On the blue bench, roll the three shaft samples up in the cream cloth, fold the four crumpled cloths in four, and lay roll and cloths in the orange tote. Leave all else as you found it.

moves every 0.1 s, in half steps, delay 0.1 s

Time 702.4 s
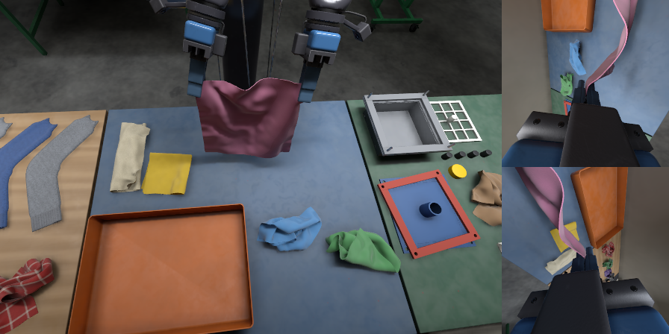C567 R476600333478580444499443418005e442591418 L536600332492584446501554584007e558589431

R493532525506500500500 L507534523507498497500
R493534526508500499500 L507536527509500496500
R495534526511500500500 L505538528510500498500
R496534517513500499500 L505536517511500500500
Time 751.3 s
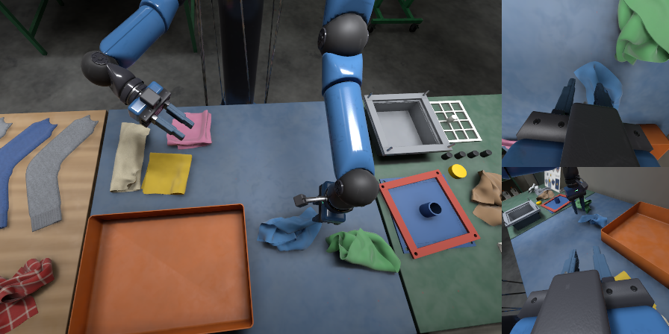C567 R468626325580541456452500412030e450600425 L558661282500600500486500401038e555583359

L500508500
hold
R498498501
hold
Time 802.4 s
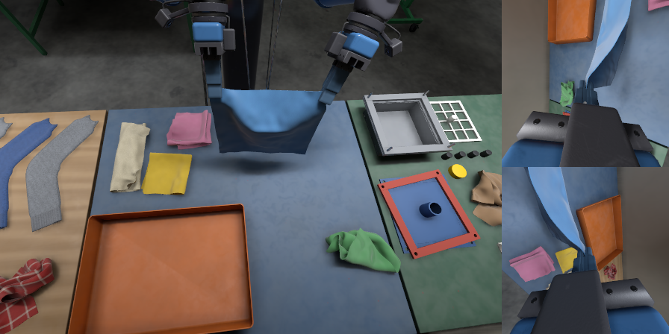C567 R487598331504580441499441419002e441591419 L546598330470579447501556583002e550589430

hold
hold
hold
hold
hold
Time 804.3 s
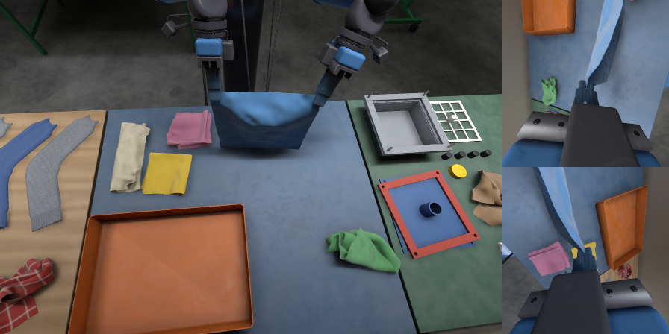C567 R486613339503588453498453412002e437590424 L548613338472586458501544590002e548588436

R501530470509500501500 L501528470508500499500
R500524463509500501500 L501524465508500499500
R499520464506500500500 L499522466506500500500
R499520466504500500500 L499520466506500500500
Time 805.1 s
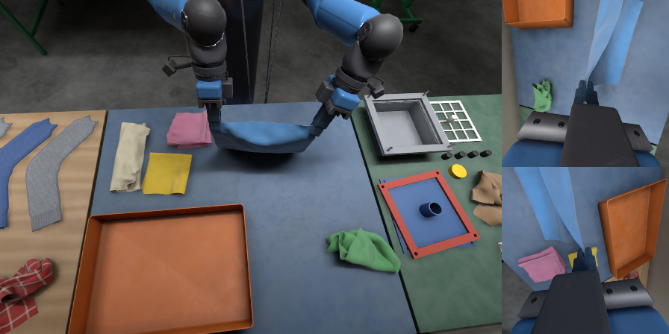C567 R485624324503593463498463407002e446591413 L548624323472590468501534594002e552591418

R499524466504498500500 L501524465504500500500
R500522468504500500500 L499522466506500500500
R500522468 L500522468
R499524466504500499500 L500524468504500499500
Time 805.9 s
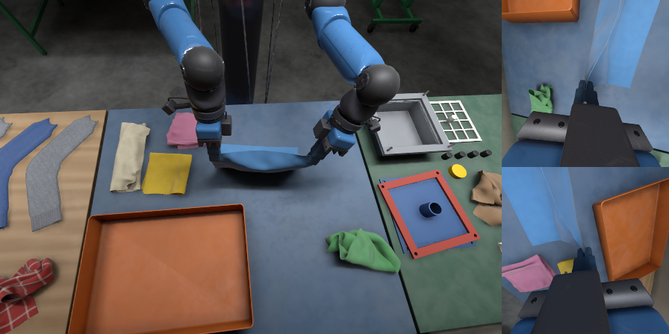C567 R485634310503595469499469405002e451590401 L548634309472593475501527596002e554590403

R499526470502500499500 L501526470504500500500
R499526470504500499500 L499526470504500499500
R501526470504500500500 L499526470504500499500
R501528470504500500500 L500528468504500500500
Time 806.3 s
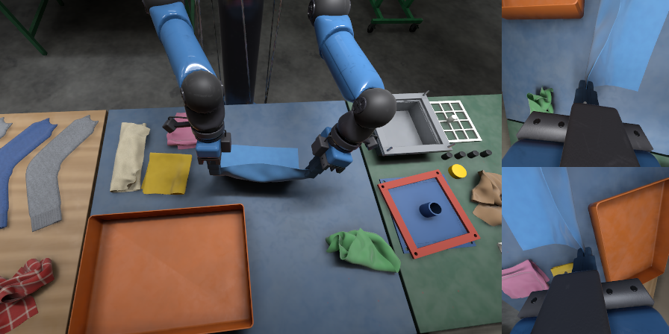C567 R485640303503596471499471404002e453589395 L548640302472594478502523597002e555589395

R498528468 L500528468504500500500
R498526468503500501500 L501526470504500500500
R501526470504500500500 L501526470504500499500
R500522474 L500522474504500499500
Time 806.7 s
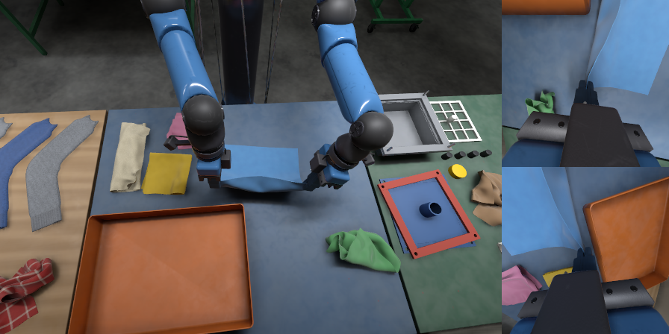C567 R485646296503596474499474404002e455586387 L548646295472594481502520598002e556587386

R498518479502500499500 L500518478
R499514486 L500514485502500499500
R500508489502500499500 L499510492
L500502494
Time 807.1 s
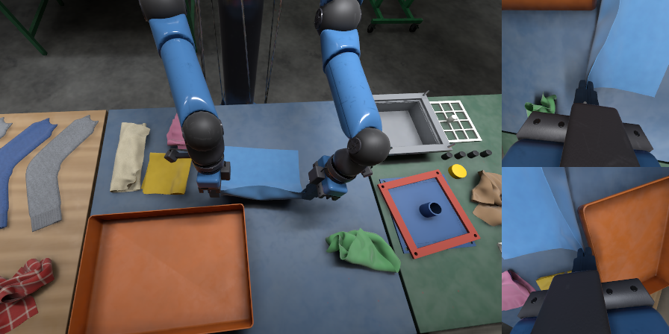C567 R485651291503597475499475403002e457584381 L548651290473595483502518598002e556584379

L499500498
R500500500
hold
hold
R500498506498500501500 L500498506
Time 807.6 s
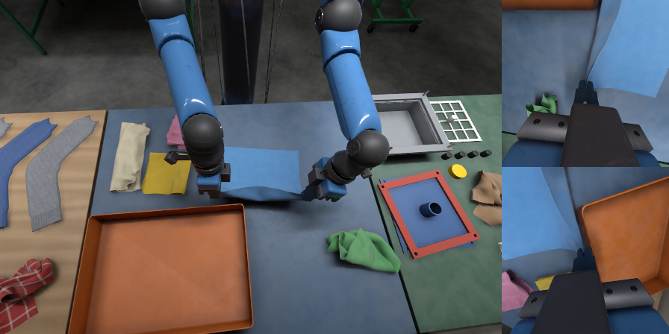C567 R485651291503597476499476403002e457583380 L547651290473595483502518598002e556584378

R501496513 L501496513498500501500
R502494521497500503500 L503494518496500501500
R500494528495502504500 L503492525494500500500
R501492534495502504500 L503492533491500499500
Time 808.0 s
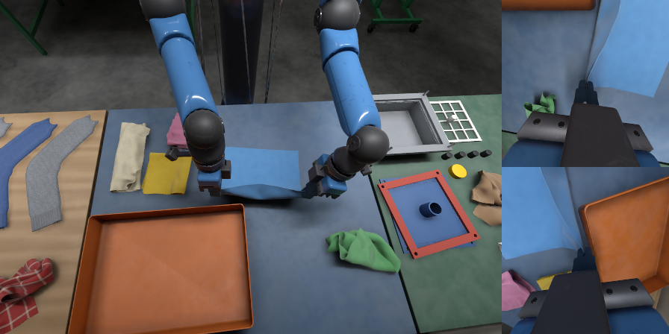C567 R485650293502597474499474403002e457585383 L548650292472594482502519598002e556585382

R500492539493500503500 L502492538489500500500
R501494540490500502500 L504494537489500500500
R500500539490500502500 L504498537487500501500
R502504538489500500500 L502504538487500501500
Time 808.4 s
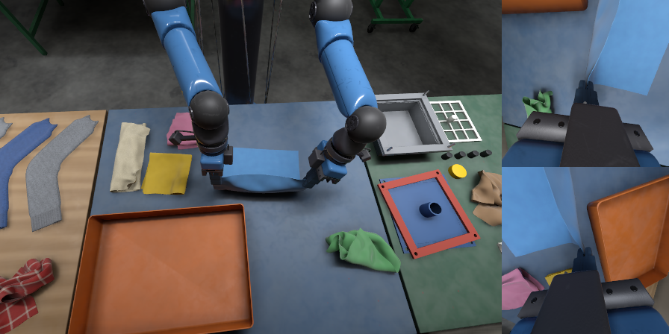C567 R485649301500595468499468405002e454588393 L549649299472593475502527596002e555589394

R502506538489500500500 L502506538486500501500
R502508538489500500500 L504508537485500500500
R500512537487500501500 L504512537485500500500
R501514536487500499500 L501514536483500500500
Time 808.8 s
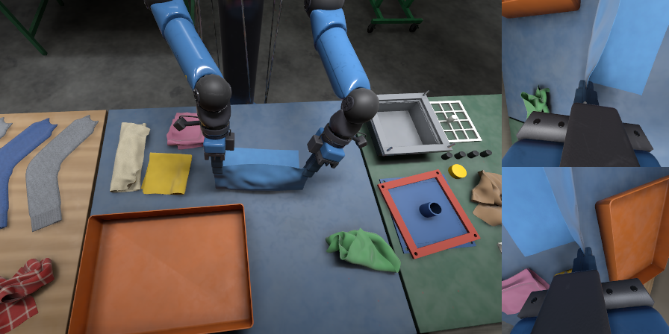C567 R486650309499592461499461408002e451590404 L549650308472589465502537593002e554591407

R501514536487500499500 L501514536483500500500
R501518536487500501500 L503516533485500500500
R502520532487500501500 L502522532485500500500
R501522530487500501500 L501524530485500500500
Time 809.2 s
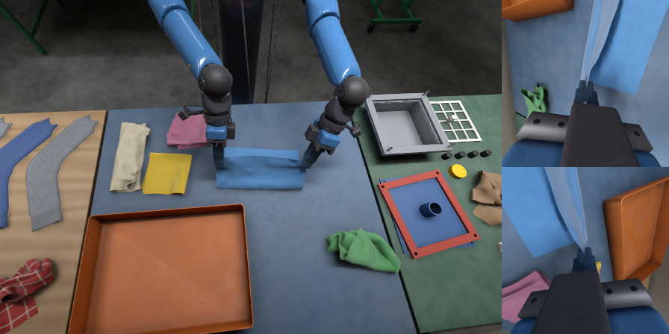C567 R486654318499587451499451413002e445591415 L550654316472584453502549587002e551590422

R501524530487500499500 L501524530485500500500
R502526532487500499500 L503524529486500501500
R502524532489500500500 L501524530487500501500
R500526528489498500500 L500526528487500499500
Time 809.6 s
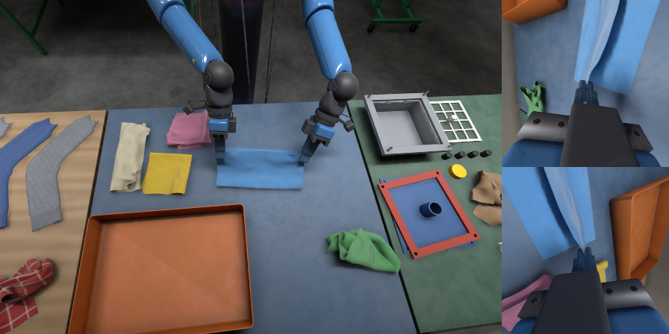C567 R486658324499582443499443418002e441591420 L550658322471579446501557582002e550589429

R500530526489500500500 L501530525487500499500
R501530525489500500500 L501532525487500501500
R501530523489500500500 L500528522487500501500
R500526522491500499500 L499526520489500500500
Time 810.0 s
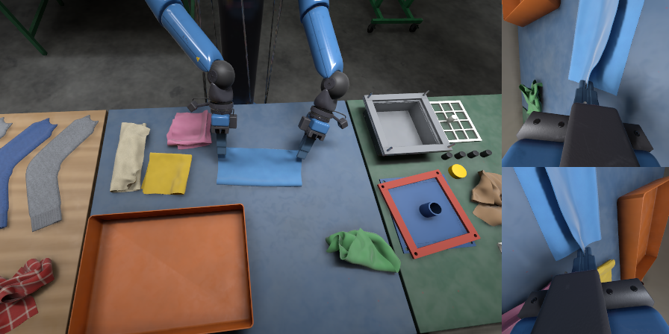C567 R487665330499578437499437422002e438590422 L550665328471573438502565576002e547588434

R500522517491500499500 L500522515491500499500
R500516511 L500516511494500500500
R501512508496500500500 L501512508496500500500
R500506504
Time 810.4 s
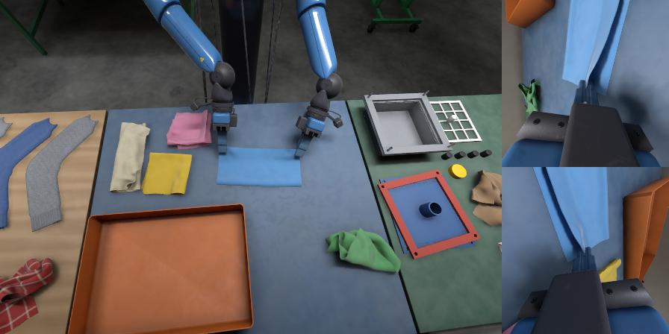C567 R487670334499574432499432426002e436590423 L550670331471569433501570572002e546588435

hold
hold
R501502502 L499502503
R500504504500500500510 L499504503498500501510
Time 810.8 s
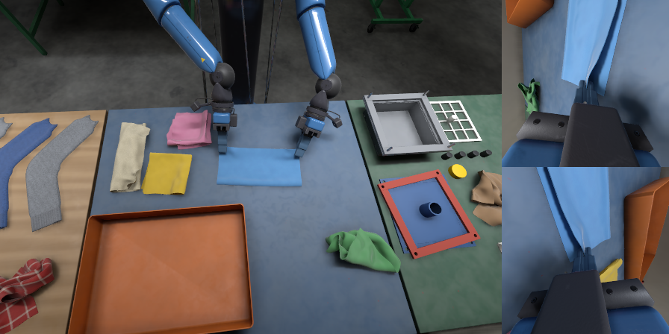C567 R487671334499573432499432427002e436590423 L551671332472568433502570571002e546588435

R501502502
R499498498500500500518 L501498497500500500518
R500494494 L500494496
R500494494 L500492494503500501500
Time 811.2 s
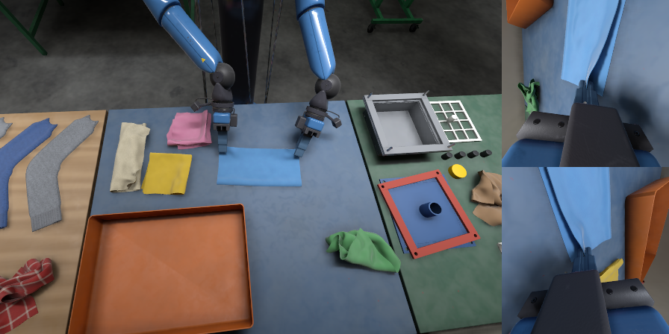C567 R487671334499573432499432427005e436590423 L550671332471568433501571571004e546588435

R501494502 L503494503506500500500
R501496513 L509496512511500500500
R500496522 L513496521515500500500
R498494527 L516494524517500500500
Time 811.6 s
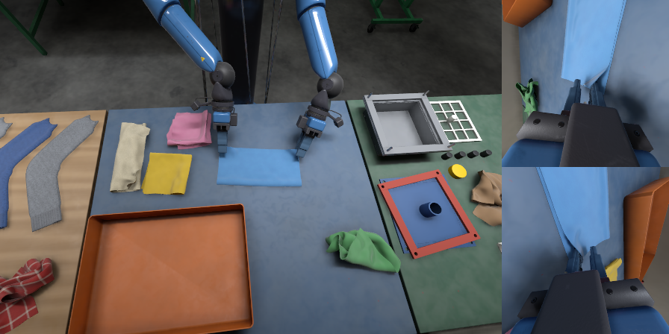C567 R487670335499573432499432427020e435590424 L552670333471572437501566575020e545588436

R499490530 L519492527519500499500
R500490528 L521492526519500499500
R500494517 L515494516513498499500
hold
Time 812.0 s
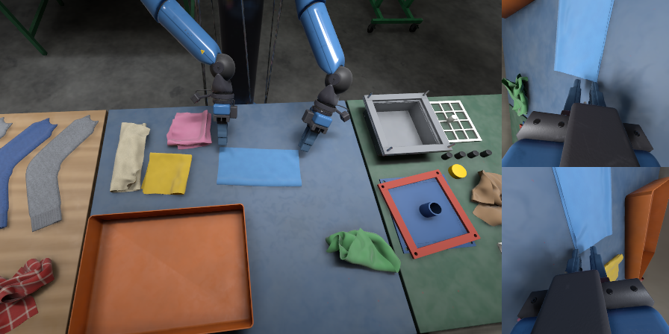C567 R487668341499573432499432427020e431589425 L556668338472579446502557582020e543587436

hold
hold
L499498498502498499500
L499496498504496500503
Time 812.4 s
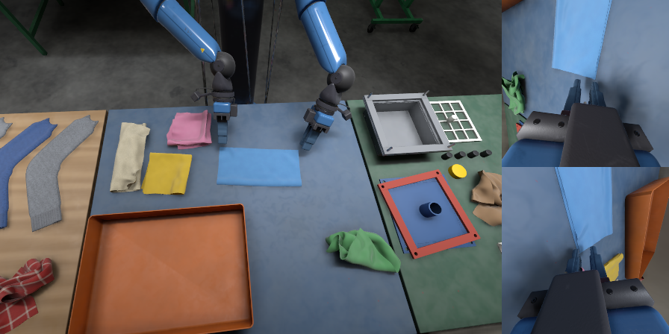C567 R487668342499573432499432427020e431589425 L556668339472580447501555584020e543587436

L500494500508494499500
L499492498510490498507
L497490499512484497500
L497486497514482497505
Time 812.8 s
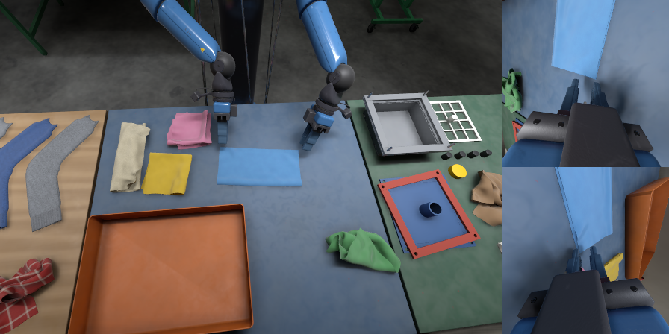C567 R487668342499573432499432427020e431589425 L556667338476584451496549587027e545587437

L497484497518480497500
L497482497522476496505
L496482495522474496500
L494484496522474496505
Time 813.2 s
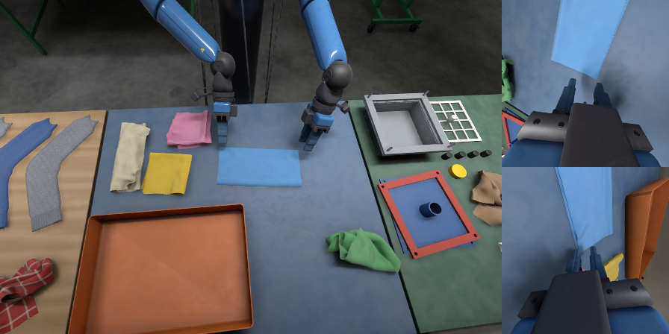C567 R487668342499573432499432427020e431589425 L555663338485590459484539591037e548588437

L491484495520472496500
L486486493518470497505
L479492491515468500500
L474496489512468502506
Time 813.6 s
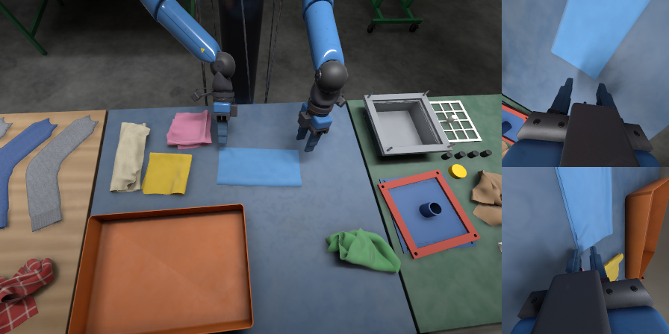C567 R487668342499573432499432427020e431589425 L553660337496596471466526590047e552589432

L471498488510468503500
L470498488510468503505
L469500487508466503500
L469500487508466503506
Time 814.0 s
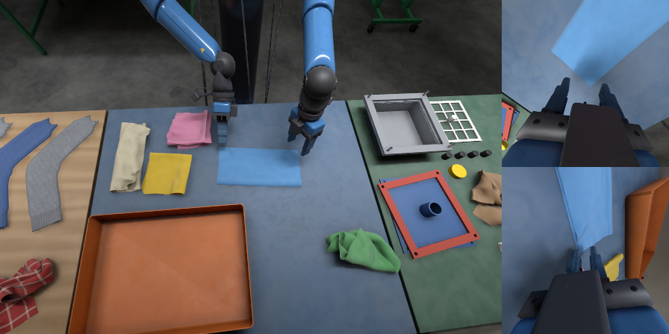C567 R487668342499573432499432427020e431589425 L547660334501598478444518581058e554590425

L469500487509468501500
L470500488509468501505
L470500488508466503500
L469498487508466503506
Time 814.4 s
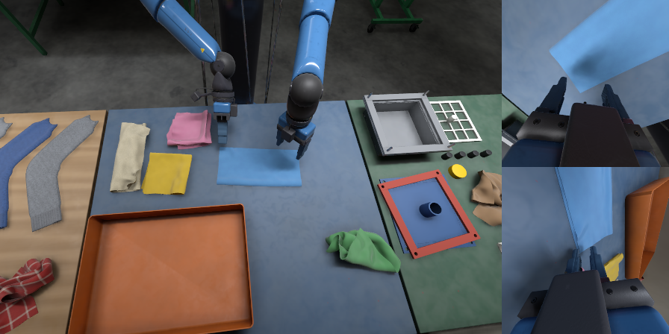C567 R487668342499573432499432427020e431589425 L540660331504599485425513565069e554591418

L469498487510468503500
L469500487509468501505
L467500487507468501500
L467502487508468503500
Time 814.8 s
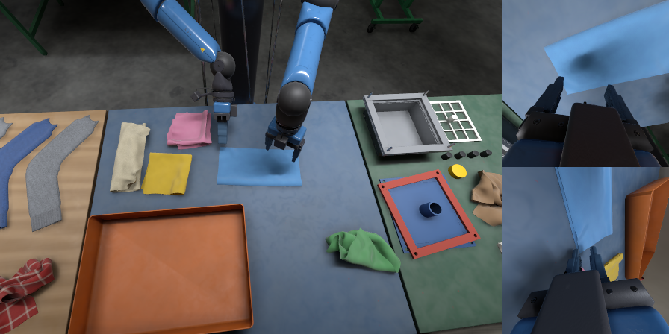C567 R487668342499573432499432427020e431589425 L533660328506600492411509545080e552591409

L465510488506466504500
L462520487504466505500
L461530488503468507500
L462536487501468508503
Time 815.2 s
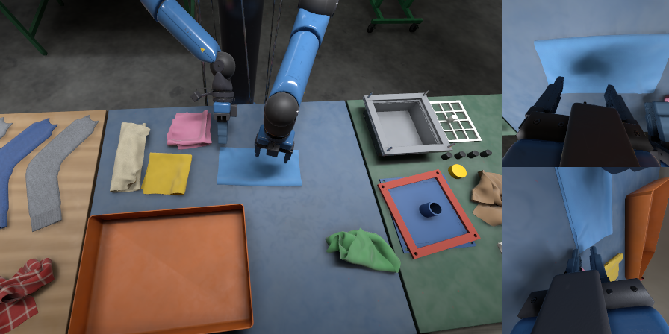C567 R487668342499573432499432427020e431589425 L526662326504600498402505521080e549590401

L470538488500476506500
L480538493500484504500
L490536497
L497530499500498500500
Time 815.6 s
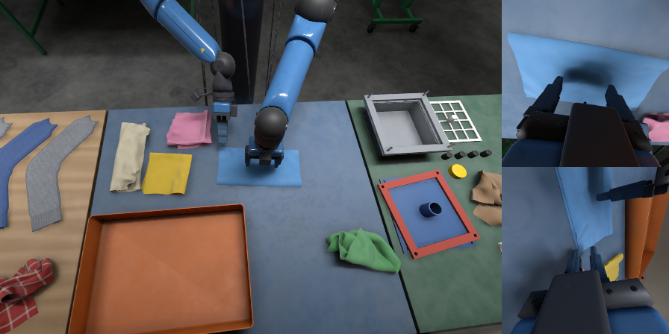C567 R487668342499573432499432427020e431589425 L519672323500600500400500502083e546589394

L500520500
L500512500
L500506500500500500497
L501506502500500500496
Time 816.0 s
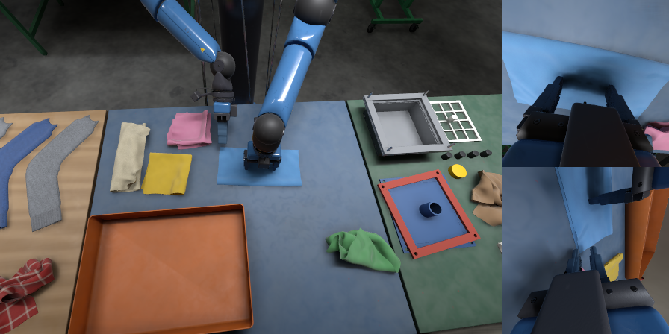C567 R487668342499573432499432427020e431589425 L519675323500600500400500501083e545588393

L501506502500500500509
hold
hold
hold
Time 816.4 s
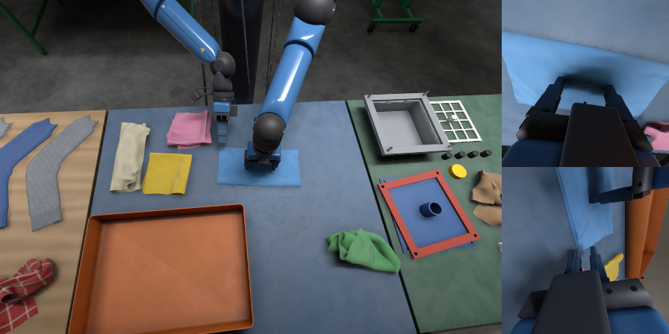C567 R487668342499573432499432427020e431589425 L518675323500600499400500501079e545588393

hold
hold
hold
L501506502500500500492
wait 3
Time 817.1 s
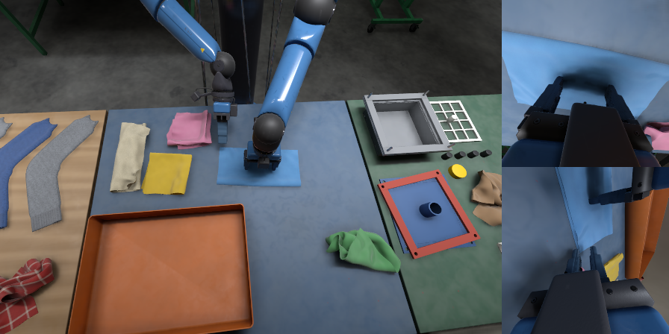C567 R487668342499573432499432427020e431589425 L518675323500600499400500501082e545588393

hold
hold
L503506501500500500495
L507506501
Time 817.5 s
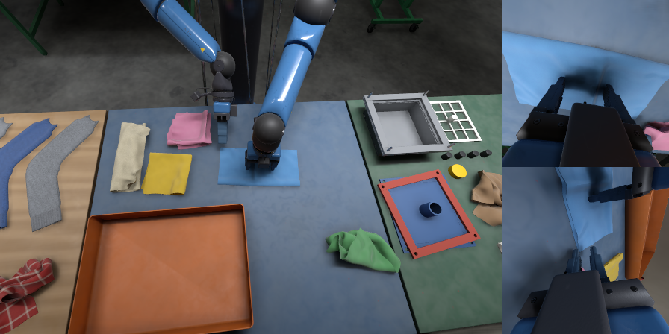C567 R487668342499573432499432427020e431589425 L518675323500600499400500501074e545588393

L509506501502500499493
L510506503
L510506503500502500494
L510506503
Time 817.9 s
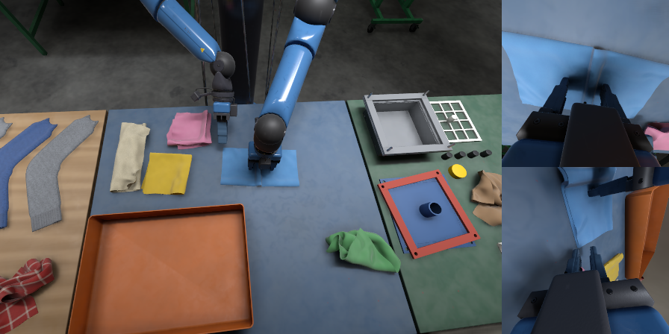C567 R487668342499573432499432427020e431589425 L519675323500600500400500501062e546588393

L507506501500500500494
L505506502
L503506503500500500494
hold
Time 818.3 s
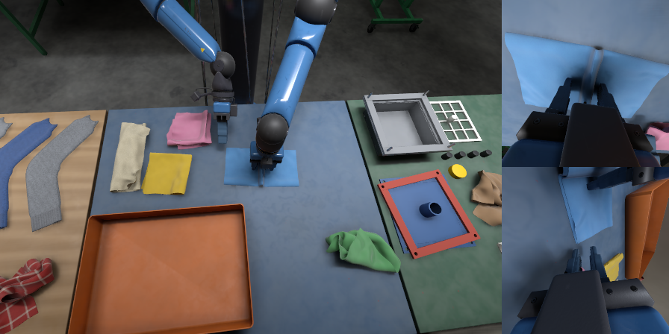C567 R487668342499573432499432427020e431589425 L520675323500600499400500501050e546589393

hold
hold
L501506502502500499494
hold
hold
